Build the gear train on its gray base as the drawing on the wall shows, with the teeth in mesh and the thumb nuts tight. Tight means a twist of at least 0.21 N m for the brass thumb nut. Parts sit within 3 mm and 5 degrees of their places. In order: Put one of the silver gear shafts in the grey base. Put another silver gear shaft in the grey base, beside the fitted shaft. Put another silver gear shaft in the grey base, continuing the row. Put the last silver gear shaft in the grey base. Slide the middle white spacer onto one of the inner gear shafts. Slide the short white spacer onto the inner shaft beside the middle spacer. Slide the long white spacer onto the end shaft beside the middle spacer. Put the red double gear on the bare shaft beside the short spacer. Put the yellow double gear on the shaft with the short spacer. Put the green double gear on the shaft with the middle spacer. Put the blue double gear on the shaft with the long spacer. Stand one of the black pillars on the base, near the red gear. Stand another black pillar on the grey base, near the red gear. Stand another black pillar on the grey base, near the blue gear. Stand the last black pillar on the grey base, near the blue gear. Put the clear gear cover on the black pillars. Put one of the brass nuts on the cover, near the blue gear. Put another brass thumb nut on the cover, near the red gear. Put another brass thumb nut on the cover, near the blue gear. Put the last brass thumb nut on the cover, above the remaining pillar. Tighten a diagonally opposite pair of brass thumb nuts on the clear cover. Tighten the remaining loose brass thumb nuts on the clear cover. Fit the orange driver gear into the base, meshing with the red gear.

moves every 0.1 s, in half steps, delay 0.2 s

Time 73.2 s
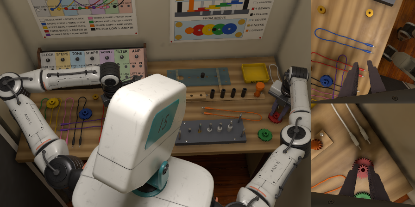C555 R614789429500600500573500432026e592711358 L454758408500600500546500411022e380691396

hold
R500482500
R496462499
R484444496
R471434492e515450484
R453434489e516446480
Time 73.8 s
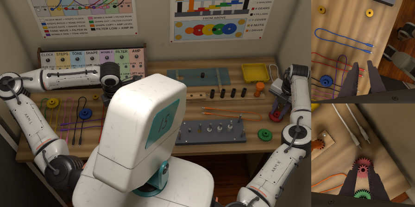C555 R613784429500600500573500432026e594707356 L454758408500600500546500411022e380691396

R437440485e518458475
R422450481
R412458480
R407466479
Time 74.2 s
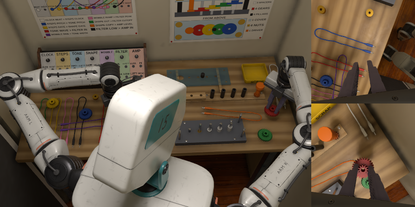C555 R601770426500600500573500432026e598697350 L454758408500600500546500411022e380691396

R405470479
R402476479
R402482479
R402484479e482476510
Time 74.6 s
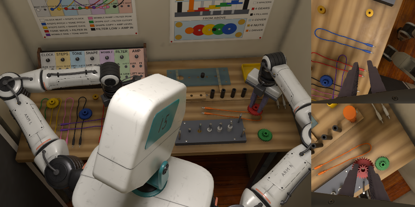C555 R580762421500600500573500432026e598691348 L454758408500600500546500411022e380691396

R402484479
R403488478
R402494479
R403502480
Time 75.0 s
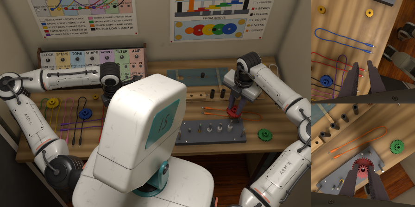C555 R558759417500600500573500432026e593687351 L454758408500600500546500411022e380691396

R409514480
R426530483
R446540488e477506522
R470538494
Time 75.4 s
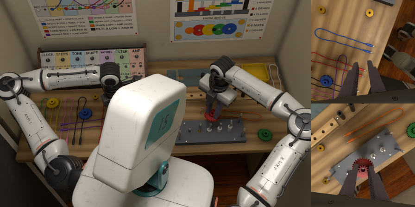C555 R538761412500600500573500432026e587686357 L454758408500600500546500411022e380691396

R489528498
R497516500
R500504500
hold
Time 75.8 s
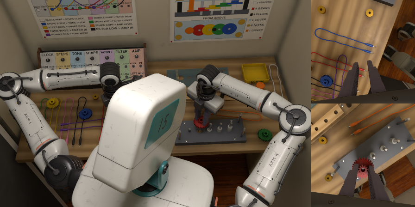C555 R532768411500600500573500432026e585688359 L454758408500600500546500411022e380691396

hold
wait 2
R500508500
R500516500
R500522500
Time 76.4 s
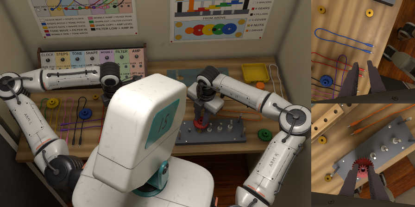C555 R532768411500600500573500432026e585688359 L454758408500600500546500411022e380691396

R500524500
R500528500
R500530500
R500536500
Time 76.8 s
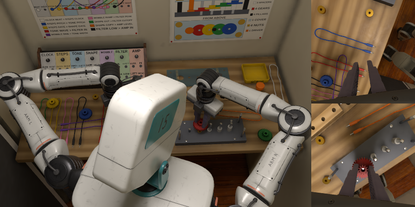C555 R532773411500600500573500432026e585691360 L454758408500600500546500411022e380691396

R500538500
R500532500
R500524500
R500512500
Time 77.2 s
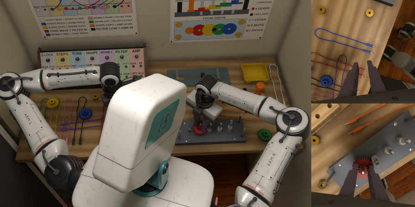C555 R532781411500600500573500432026e585695361 L454758408500600500546500411022e380691396

R500504500
hold
hold
hold
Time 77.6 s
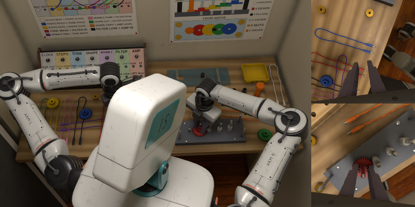C555 R532784411500600500573500432026e585696362 L454758408500600500546500411022e380691396

Le500482494
Le502464489
Le505458486
Le505458486
Le507456484
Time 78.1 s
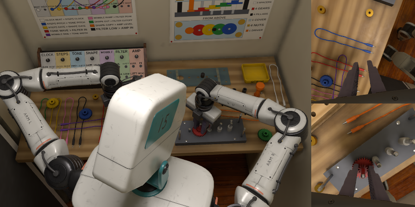C555 R532784411500600500573500432026e585696362 L454758408500600500546500411022e381685394

Le509456484
Le509462484
hold
hold
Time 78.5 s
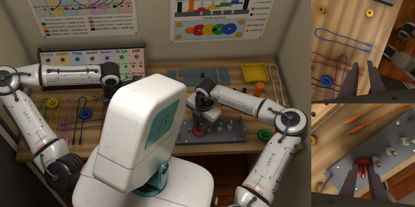C555 R532784411500600500573500432026e585696362 L454758408500600500546500411022e383676391

hold
R500500500500500500510
hold
hold
hold
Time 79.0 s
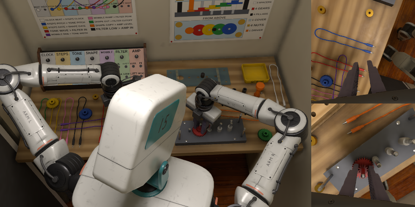C555 R532784411500600500573500432026e585696361 L454758408500600500546500411022e383675390

R500494500 L494500503
R500476500e497480497 L479504511499498501500
R500454500 L460506523499494501500e467540497
R500434497 L433508536497490503500e450562492
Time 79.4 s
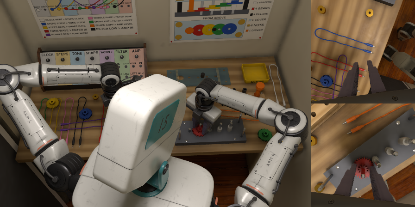C555 R532782411500600500573500432036e585694361 L453758409500600500546500411022e381676390

R502422489 L414512545497488506522
R514422464 L408514548496486507500
R524430440 L408514548497484509500e467540480
R529438425 L408512548497482509500e473538482
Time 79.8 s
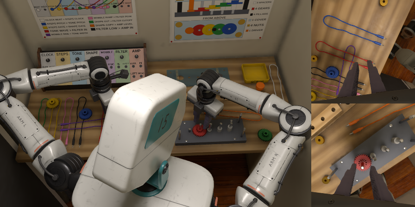C555 R532767409500600500573500432036e588686356 L437760417497600497553499415022e371688386

R533442418 L407512550495482509500e480528487
R533442415 L407512550495484509500e488518492
R533442415 L408512551495482509500e494506495
R533444415 L408512548495482509500
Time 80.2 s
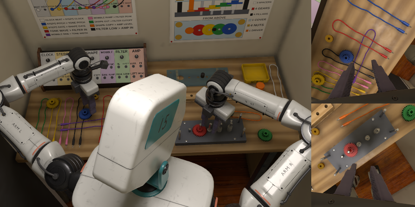C555 R539753392500600501573501432036e598679341 L417763428493599492564499423044e366695383

R531444417 L408512548496482510500
R533444415 L408514551496482507500
R533444418 L408516551496484507500
R530448424e519498433 L412522550496486507500
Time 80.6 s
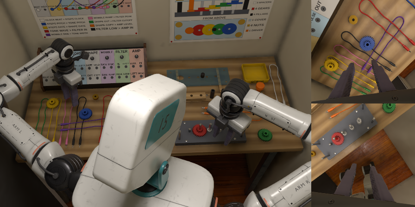C555 R546740374500600501573501432036e606678324 L396766439489598486574499433044e366696384

R525456436e514500444 L418530547496486507500
R517470456e507500463 L429542540496488507500
R510482474 L449548531497490506500
R505492489 L474540519500494503500
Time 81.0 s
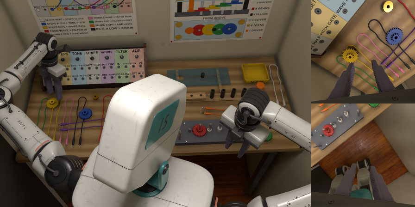C555 R552730358500600501573501432036e610678311 L377772449487597479582499443044e372698391

L492528509501498501500e503520506
L499512504
hold
L501500501501500501500
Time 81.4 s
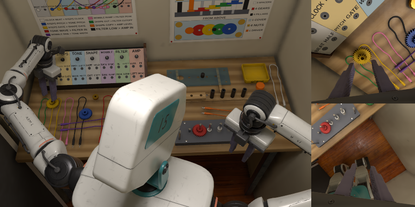C555 R553728356500600500573500432036e610678310 L372780452487596477584499446044e374702393

hold
hold
L500502500500506500500
L500506500500512500500
